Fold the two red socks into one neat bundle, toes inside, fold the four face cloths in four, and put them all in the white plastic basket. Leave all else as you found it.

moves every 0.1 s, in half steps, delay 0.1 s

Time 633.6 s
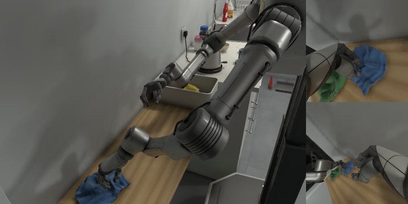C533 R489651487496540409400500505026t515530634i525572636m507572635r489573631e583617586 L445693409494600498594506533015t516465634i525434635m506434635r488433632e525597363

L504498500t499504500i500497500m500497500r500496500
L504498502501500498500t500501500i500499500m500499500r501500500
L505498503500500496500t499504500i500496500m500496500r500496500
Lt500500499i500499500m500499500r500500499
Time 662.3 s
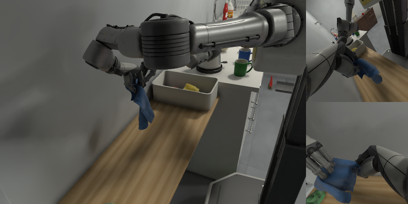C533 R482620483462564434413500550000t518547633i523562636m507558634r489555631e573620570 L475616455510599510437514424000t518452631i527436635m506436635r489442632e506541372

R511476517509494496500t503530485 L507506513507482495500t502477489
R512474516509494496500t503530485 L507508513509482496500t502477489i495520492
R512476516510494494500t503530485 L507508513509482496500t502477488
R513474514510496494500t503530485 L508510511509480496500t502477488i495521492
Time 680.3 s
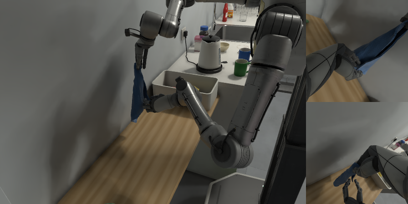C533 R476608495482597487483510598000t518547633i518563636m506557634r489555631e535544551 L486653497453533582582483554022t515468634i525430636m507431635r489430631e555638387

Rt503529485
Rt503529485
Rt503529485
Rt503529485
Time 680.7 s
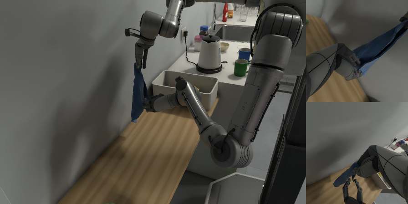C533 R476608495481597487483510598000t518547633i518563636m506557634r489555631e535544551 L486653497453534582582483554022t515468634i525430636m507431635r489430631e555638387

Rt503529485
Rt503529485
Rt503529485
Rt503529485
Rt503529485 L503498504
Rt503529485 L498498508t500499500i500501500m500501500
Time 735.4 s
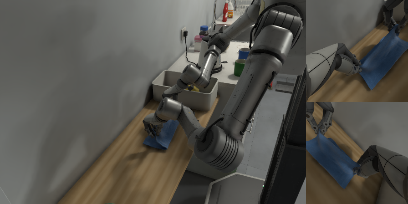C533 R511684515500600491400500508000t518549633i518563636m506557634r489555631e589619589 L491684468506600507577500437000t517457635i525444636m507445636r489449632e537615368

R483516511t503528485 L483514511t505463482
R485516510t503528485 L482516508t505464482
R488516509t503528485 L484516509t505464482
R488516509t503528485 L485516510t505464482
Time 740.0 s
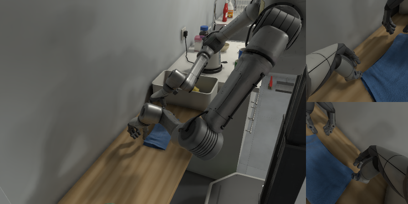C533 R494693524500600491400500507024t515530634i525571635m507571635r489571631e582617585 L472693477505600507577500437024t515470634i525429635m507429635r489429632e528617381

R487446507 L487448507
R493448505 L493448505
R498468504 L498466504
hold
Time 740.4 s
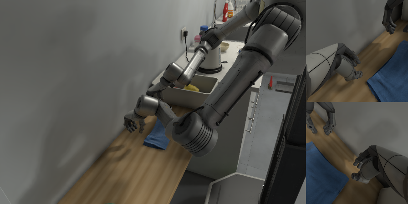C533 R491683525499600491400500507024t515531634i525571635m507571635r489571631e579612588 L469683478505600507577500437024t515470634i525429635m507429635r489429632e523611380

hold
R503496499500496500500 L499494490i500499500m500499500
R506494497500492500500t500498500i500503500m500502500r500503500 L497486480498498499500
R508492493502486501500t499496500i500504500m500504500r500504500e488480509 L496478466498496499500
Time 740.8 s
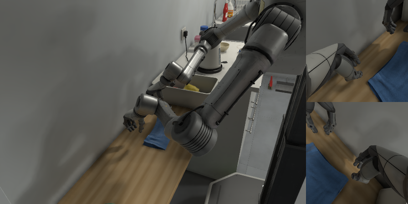C533 R491682524500600491400500504025t515530634i525571635m507571635r489572631e578611589 L469682476506600506578500437025t515470634i525429635m507429635r489429632e523610378

R509490491503482499500t500498500i500502500m500502500r500502500e485476510 L495474456499496502500
R510488490503478499500t499496500i500504500m500504500r500504500e485476510 L492472448499496502500
R512490486502474501500t500498500i500502500m500502500r500502500 L492470443499496502500
R513492484502474501500t499495500i500505500m500505500r500505500 L493468442498494499500
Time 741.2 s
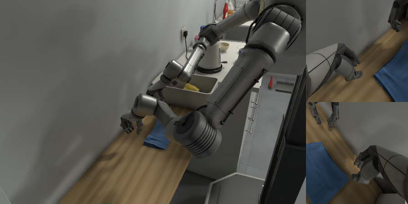C533 R493680522501600493401500489034t515526634i525576635m507576635r489576631e576606592 L467676465504600506580500439025t515470634i525429635m507429635r489429632e524604370

R511494483503474499500t500498500i500501500m500501500r500501500 L495468443498494499500
R510494485503474499500t499496500i500504500m500504500r500504500 L497472443497494501500
R510496485502474501500t500498500i500501500m500501500r500501500 L498474446499494502500
R511494483502474501500t499495500i500505500m500505500r500505500 L498474446499494502500
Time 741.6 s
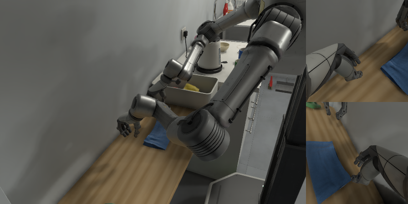C533 R494680519502600496405500470041t514522634i525579635m507579635r489580631e574602593 L465670453504600505582500443025t515470634i525429635m507429635r489429632e527597361

R512496482500474500500t500499500i500501500m500501500r500501500 L502476446497496501500
R510496482500474500500t499496500i500504500m500504500r500504500 L502478446497496501500e507458470
R510500482500474500500t500499500i500501500m500501500r500501500 L503480449498496499500
R509498480499474502500t499495500i500505500m500505500r500505500 L503480449498494499500
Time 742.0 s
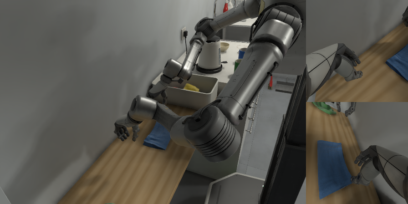C533 R496679515502600497412500453047t513519634i525583635m507583635r489583631e570597593 L465666442503600504584499446025t515470634i525429635m507429635r489429632e530589354

R511500476499472502500t500499500i500501500m500501500r500501500 L505482450499494502500
R511500476501470503500t499496500i500504500m500504500r500504500e466466488 L510484448497496501500
R512504474501468503500t500499500i500501500m500501500r500501500e461464483 L512484449497496501500
R510506474499468502500t499495500i500504500m500504500r500504500e461464479 L514484450497496501500
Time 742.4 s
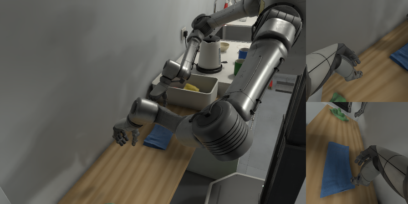C533 R498680509501600498424499435054t513516634i525586635m507586635r489586631e564592591 L466663431503600503586499449025t515470634i525429635m507429635r489429632e534582348

R509508471500468500500t500499500i500501500m500501500r500501500e461468472 L516484450497496501500
R507510470502468501500t499496500i500504500m500504500r500504500e459468466 L516484450496496503500
R507512470501470503500t500499500i500501500m500501500r500501500e456470460 L516486450496496503500
R507514470499472502500t499496500i500504500m500504500r500504500e459470459 L517488452497496501500
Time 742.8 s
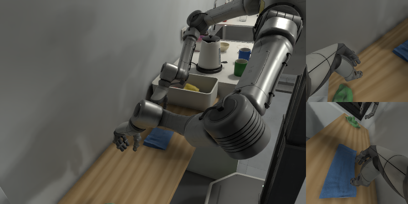C533 R499683503500600499441499419060t512513634i525589635m507589635r489590631e557586585 L468660420501600501587499451025t515470634i525429635m507429635r489429632e540575342

R508516473499474502500t499493500i500507500m500507500r500507500 L516488454497496501500
R509516475499476502500t498490500i500510500m500510500r500510500 L516490454499494502500
R508518477500480500500t498490500i500510500m500510500r500510500 L516492454499494502500
R507522479500486500500 L513494455500494500500
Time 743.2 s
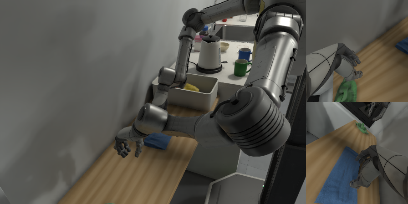C533 R500687497500600498456498410079t511503634i525599635m507599635r489599631e550582577 L471658410500600500589500455025t515470634i525429635m507429635r489429632e545568338

R506526481500490500500 L509496459500492500500
R506536485 L506498464498492499500
R504544489502496501500 L506498472498492499500
R504542493 L505498478500494500500
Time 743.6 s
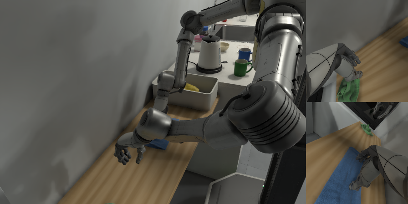C533 R500693494500600498461498408085t510500634i525602635m507602635r489602631e548584572 L472658403501600500591499459025t515470634i525429635m507429635r489429632e548565336

R505532496 L504498484500496500500
R505516498 L505498491
Ri500499500m499499500r500499500 L505498498499498502500
Rt500505500i499497500m500498500r500496500 L504498502
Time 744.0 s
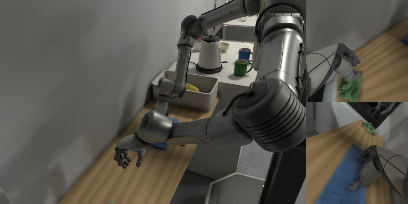C533 R500699493500600499462499408086t510500634i525601635m507601635r489602631e548589568 L472658400501600500592499462025t515470634i525429635m507429635r489429632e549563335

Rt500508501i499495501m500497501r500494500 L502498501500500500500
Rt500508501
Rt500505500i500497500m500497500r500496500
R504502502t500501500m500498500 L504498502
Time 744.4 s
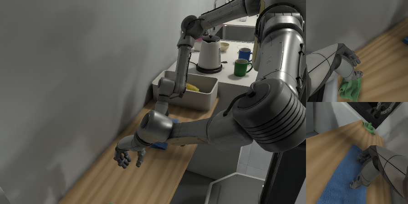C533 R500698493499600499462499408077t511505635i524598636m507599635r489596631e548589568 L472658399501600500592499462025t515470634i525429635m507429635r489429632e549563335

Rt499499500i500500499m500499500
Rt500499500i500499500m500499500r500498500
hold
R504504502t500499499
Ri501500500
R505504503t500499500
Ri500501500
R505504503498500499500t500501500i500499500r500504500
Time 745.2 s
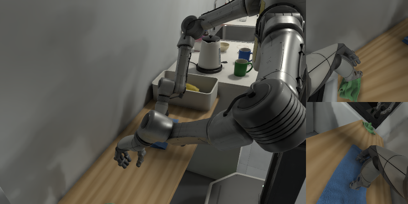C533 R500699493499600499461499408078t511504634i525597635m507598635r489593631e548589568 L472658400501600500592499462025t515470634i525429635m507429635r489429632e549564335

R505506503t500503500i500498500m500499500r500501500
Rt500510500i500495500m500497500r500498500
R505504503t501522499i499488500m500493500
Rt502534496i499482499m500490499r500497500
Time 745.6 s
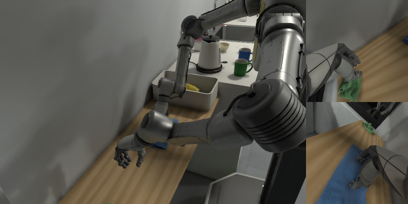C533 R500699493500600498462498408070t512509634i525594635m507596635r489593631e548589567 L472658400501600500592499462025t515470634i525429635m507429635r489429632e549564335

R504504502499500502500t502534494i499480498m500488499r500496500
Rt501523495i500484498m500488499r500494500
Rt498506498i500493499m500493500
Rt497492503i500500501m500496501r500495500
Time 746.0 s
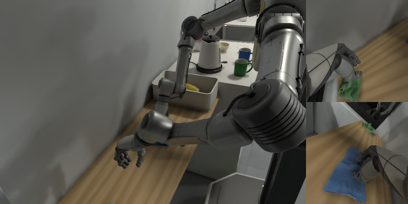C533 R500699493499600497462497408024t517540630i524576634m507583634r489587631e549590568 L472658400501600500592499462025t515470634i525429635m507429635r489429632e549564335

Rt496479504i501508501m500502501r500499500
Rt497484504i501504501m500498501r500495500
R504502505500500500500t497482502i501508501m500501501r500499500
Ri501504501m500499501r500497500
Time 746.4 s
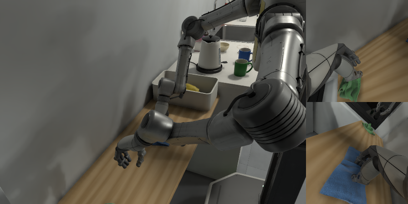C533 R500699493499600497462497408041t514524633i525580635m507582635r489583631e549590568 L472658400501600500592499462025t515470634i525429635m507429635r489429632e549564335

Rt498489501m500499501
Rt499495501r500499500
Rt500502500i500497500m500496500r500497500
R505506503498500499500t501509499i499495499m500498499r500494500
Rt502521496i499488498m500494498
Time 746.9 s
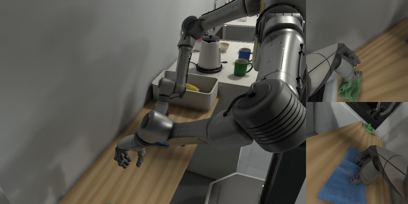C533 R500699493499600497462497408047t513519634i525581636m507581636r489581631e549590568 L472658400501600500592499462025t515470634i525429635m507429635r489429632e549564335

R504504502t503533491i498483496m499491497r500496500
Rt503532490i499483496m499491498r500497500
Rt501522492i499486496m500491498r500495500
Rt500517494i499487497m500492499r500495500
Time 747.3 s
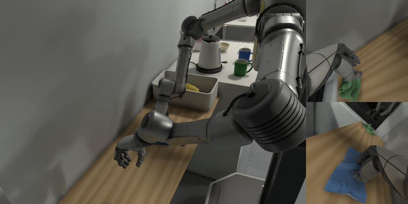C533 R500699493499600496462496408014t518542630i524569633m506574633r489575631e549590568 L472658400501600500592499462025t515470634i525429635m507429635r489429632e549564335

R505502503t501517494i499487497m500491499r500495500
R505504503499502502500t501518493i499486496m500491499r500495500
Rt501520492i499485496m500491498r500495500
Rt501521491i498484495m500491497r500495500
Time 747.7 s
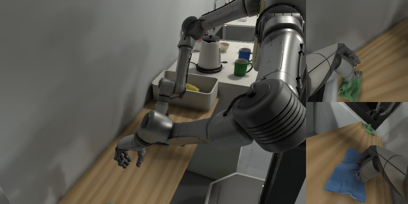C533 R500699493498600496462495408011t517542631i525568634m507570634r489569632e550591569 L472658400501600500592499462025t515470634i525429635m507429635r489429632e549563335

Rt501521491i498483495m499490497
Rt502521491
R504506505t502522490r500497500
R504506505500500500500t502523490i498483494m500490497
Rt502523490
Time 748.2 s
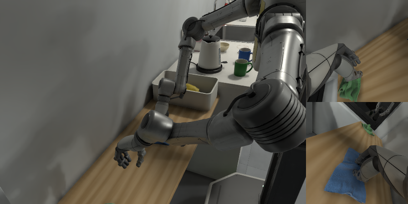C533 R500699493498600495462495408010t517542631i524567635m506569634r489566632e550591569 L472658400501600500592499462025t515470634i525429635m507429635r489429632e549564335

Rt502523490i498482494
Rt502523490m500490497r500497499
Rt502524490
Rt502524490
R504504505t502525489i498481493m500490496
Rt502525489m499489496r500497499
R504506505t502525489
Rt502525489
Rt502525489m500489496
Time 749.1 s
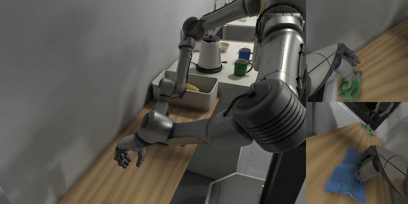C533 R500699493498600495462495408009t517542632i525567635m506568635r489564632e550591569 L472658400501600500592499462025t515470634i525429635m507429635r489429632e549564335

Rt502525489
Rt502524489
R504500505t502521491i498483494m500490497
R504492505t501518493i498484495m500491497
R504478505t501516493i499485495m500492497
R504464502t501516494r500497500
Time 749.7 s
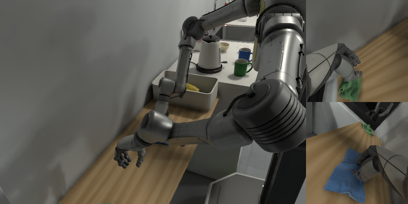C533 R500697493498600495462495408010t517541632i524567635m507567635r489564632e550590571 L472658400501600500592499462025t515470634i525429635m507429635r489429632e549564335

R503454504t501516494i499486495
R504448505t501516495i498487496
R506446506t501515495
R505444507501502498500t501515495m499493498
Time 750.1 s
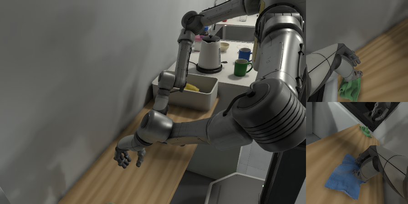C533 R500687494498600496461495408010t517541633i525567636m507567635r489563632e549583575 L472658400501600500592499462025t515470634i525429635m507429635r489429632e549563335

R505444507501504498500t501515495r500498499
R505444507501504498500t501515495
R508448511500504500500t501516494m500493497r500497499
R507448513500506500500t501516494
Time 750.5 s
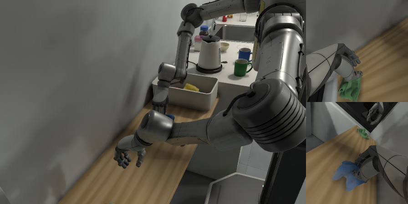C533 R501676496498600497459496409011t517540633i525566636m506567636r489562632e550575581 L472658400501600500592499462025t515470634i525429635m507429635r489429632e549563335

R508450514501506498500t501516494
R508450514501508498500t501516494m500493497
R509452516500508500500t501516494
R512452520500510500500t501516494
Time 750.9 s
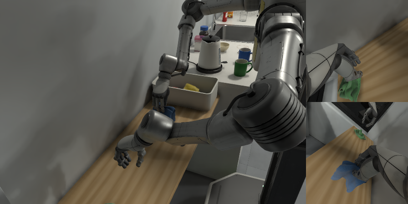C533 R502666499499600497454497411011t517540633i525566636m507567636r489562632e552569587 L472658400501600500592499462025t515470634i525429635m507429635r489429632e549563335

R512450525501512498500t501516494
R512448527501514498500t501516494
R513450530501516498500t501516494
R515452531501518498500t501516494
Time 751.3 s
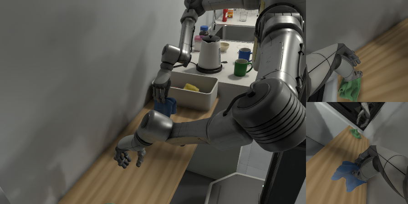C533 R504655504499600498445498416011t517540633i525566636m507567636r489561632e556564594 L472658400501600500592499462025t515470634i525429635m507429635r489429632e549563335

R517454535501520498500t501516494
R517454535503520499500t501516494
R518458537503520499500t501516494
R516462536501520498500t501517494e526480528
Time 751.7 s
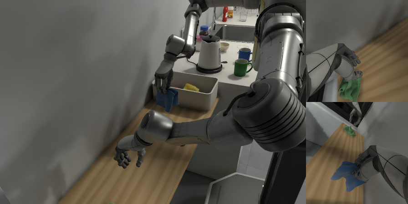C533 R507647510500600499435499424011t517539633i525566635m507566636r489561632e561561600 L472658400501600500592499462025t515470634i525429635m507429635r489429632e549563335

R518468537500520500500t501517494e529482530
R516472536500520500500t501517494e528488527
R518480537500520500500t501517494e529496525
R518484537500520500500t501517494e530504524
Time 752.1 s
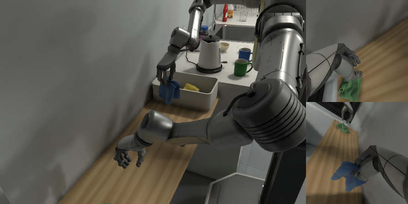C533 R511640519500600499424500435011t517539633i525565635m507566636r489561632e570558608 L472658400501600500592499462025t515470634i525429635m507429635r489429632e549563335

R517486539502520501500t501517494
R517486539500520500500t501517494
R519486540499520502500t501517494
R519488540499522502500t501517494
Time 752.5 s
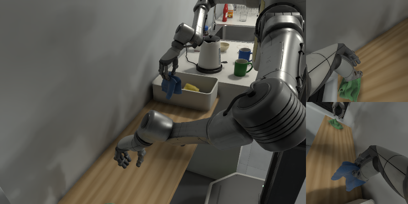C533 R514638527500600499415499447011t517539633i525565635m507566635r489561632e578559614 L472658400501600500592499462025t515470634i525429635m507429635r489429632e549563335

R521488541501522503500t501517494
R520490543501522503500t501517494
R520490543498522504500t501517494
R520490543498522504500t501517494
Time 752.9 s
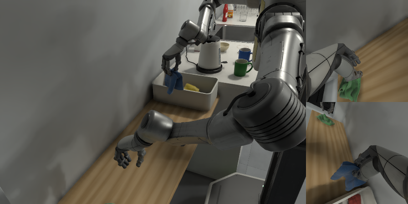C533 R517636535497600499408497461010t517539633i525565635m507566635r489561632e587561619 L472658400501600500592499462025t515470634i525429635m507429635r489429632e549563335

R522494544498522504500t501517494
R522494544500522504500t501517494
R520494543500522504500t501517494e537500516
R518494542500522504500t501517494
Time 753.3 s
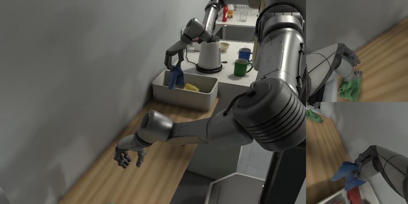C533 R521634544494600499403494476010t517539633i525565635m507566635r489561632e597562623 L472658400501600500592499462025t515470634i525429635m507429635r489429632e549564335

R519496540498522504500t501517494
R519498540498522504500t501517494
R519500540500522504500t501517494
R521500541500520504500t501517494
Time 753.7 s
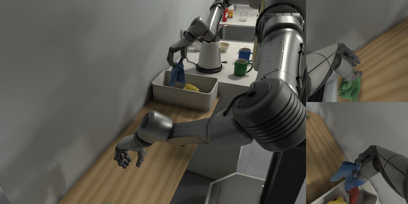C533 R524634553491600499401491492010t517539633i525565635m507566635r489561632e605563625 L472658400501600500592499462025t515470634i525429635m507429635r489429632e549563335

R521502541499520506500t501517494
R521504541501522507500t501517494
R521508541502522508500t501517494
R519508540502520508500t501517494e531506506
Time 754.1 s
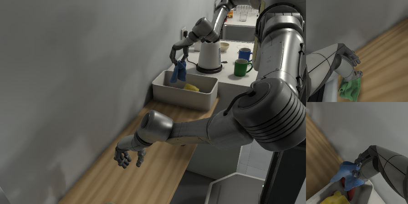C533 R528635561487599501401487507010t517539633i525565635m507566635r489561632e614566627 L472658400501600500592499462025t515470634i525429635m507429635r489429632e549564335

R520510538500520509500t501517494
R518512537501520510500t501517494
R518514533501520510500t501517494
R518514530501520510500t501517494
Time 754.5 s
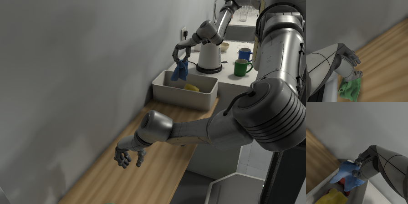C533 R531637569480598504404480520010t517540633i525565635m507566635r489561632e621569628 L472658400501600500592499462025t515470634i525429635m507429635r489429632e549564335

R515516527503520511500t501517494
R512518520504518509500t501517494
R510524515503518511500t501517494m499493497
R509534512505518512500t501516494
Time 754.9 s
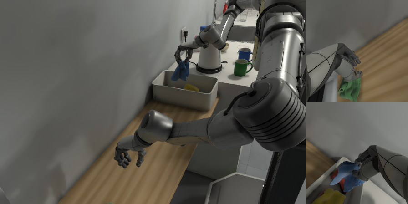C533 R533641574474596508409473532010t517540633i525565635m507566635r489561632e624575627 L472658400501600500592499462025t515470634i525429635m507429635r489429632e549564335

R510542508505516512500t501516494e498550487
R511546506505514512500t501516494
R507540504504510509500t501516494
R506532501503508506500t501516494
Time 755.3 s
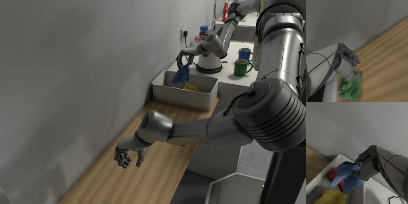C533 R534650575468594514415465540009t517540633i525565635m506566635r489561632e624585624 L472658400501600500592499462025t515470634i525429635m507429635r489429632e549564335

R504518500502506505500t501516494
R504506500501502503500t501516494
Rt501516494
Rt501516494
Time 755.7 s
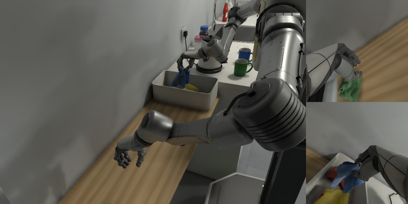C533 R535653575467593516417463541009t517540633i525565635m506566635r489561632e625588623 L472658400501600500592499462025t515470634i525429635m507429635r489429632e549564335

Rt501516494
Rt501516494
Rt501516494
Rt501516494
Rt501516494
Rt501516494
Rt501516494
Rt501516494
Rt501516494
Rt501516494
Rt501516494
R502498501t501516494
R496498503t501516494
R490500506501500503500t501516494
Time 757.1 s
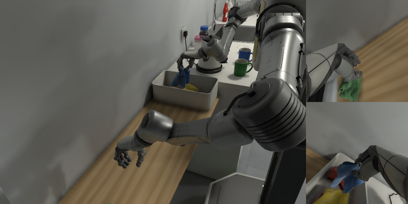C533 R534653575467593516417463541009t517540633i525565635m506566635r489561632e624588623 L472658400501600500592499462025t515470634i525429635m507429635r489429632e549564335

R485502510503500504500t501516494
R482502513503498504500t501516494
R480504512t501516494e488496500
R482506513503498504500t501516494e488496500
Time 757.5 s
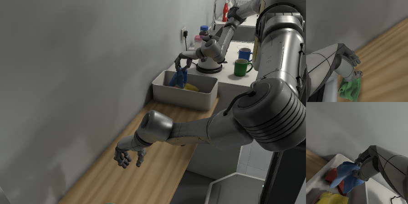C533 R530654578465592517417461540009t517540633i525565635m506566635r489561632e623588623 L472658400501600500592499462025t515470634i525429635m507429635r489429632e549564335

R485508510502498505500t501516494
R489512508502496505500t501516494
R493516505t501516494
R495520504501496503500t501516494
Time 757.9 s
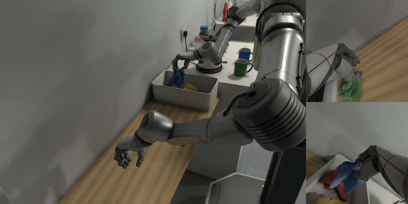C533 R527656579462591517417458537009t517540633i525565635m506566635r489561632e622589622 L472658400501600500592499462025t515470634i525429635m507429635r489429632e549564335

R497526505501496503500t501516494
R497530505t501516494
R499530506501498503500t501516494
R501528503t501516494e497514494
